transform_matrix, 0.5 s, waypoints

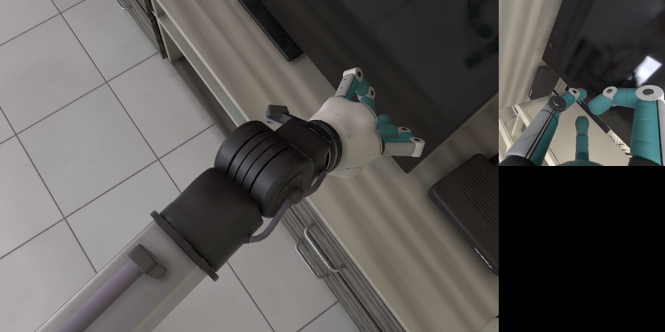R 178 -876 261, 0 -80 -60, 1 -59 80, 10, tips 0 0 147, 17 10 109, -16 10 109. Camera 76 -590 823, 26 -18 -95, -57 -82 0
matrix: 1.000 0.005 0.002 0.178 0.004 -0.595 -0.804 -0.876 -0.003 0.804 -0.595 0.261; gripper: 0.010; thumb: 0.000 0.000 0.147; index: 0.017 0.010 0.109; middle: -0.016 0.010 0.109

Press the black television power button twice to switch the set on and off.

matrix: 1.000 0.005 0.002 0.178 0.005 -0.580 -0.815 -0.877 -0.003 0.815 -0.580 0.137; thumb: 0.000 0.000 0.146; middle: -0.016 0.010 0.108
